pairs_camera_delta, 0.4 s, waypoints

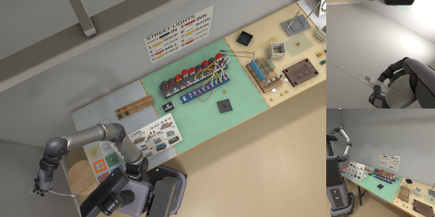R -482 304 897, -80 46 39, 37 89 -28, 0, tips 14 29 90, 16 46 91, 5 38 52, -8 36 47. Base. Camera 1687, -9 -27 -96

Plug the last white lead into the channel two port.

position x=+1 y=+1 z=-2 rotation rx=-0.1 ry=-0.2 rz=-0.2 grip=-1 thumb thumb_x=+2 thumb_y=+9 thumb_z=-4 index index_x=+2 index_y=-9 index_z=-6 middle middle_x=+0 middle_y=+0 middle_z=-1 ring ring_x=+0 ring_y=+0 ring_z=-1 | base forward=+1 left=+0 turn_left=+0.0
